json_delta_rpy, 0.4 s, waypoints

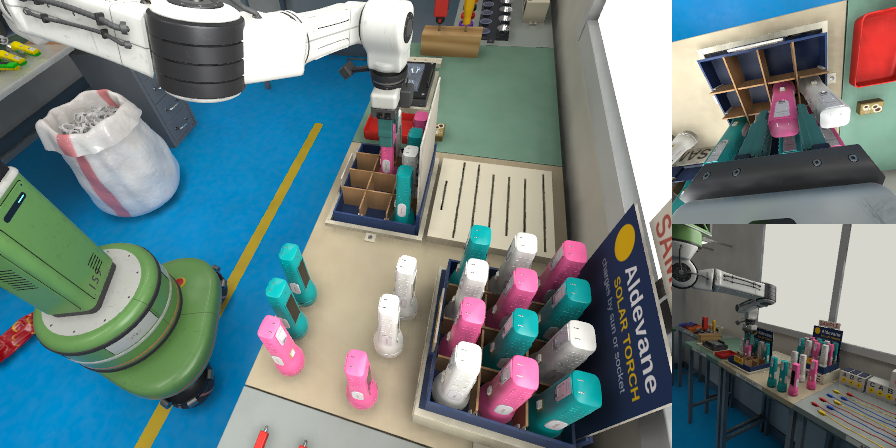R 884 17 130, 0 0 -100, 36 93 0, 38. Base. Camera 786 -618 630, -5 63 -78, 99 -6 -11

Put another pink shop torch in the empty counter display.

{"arm": {"position": {"x": 0.1, "y": -0.4, "z": -6.1}, "grip": 0.30}}
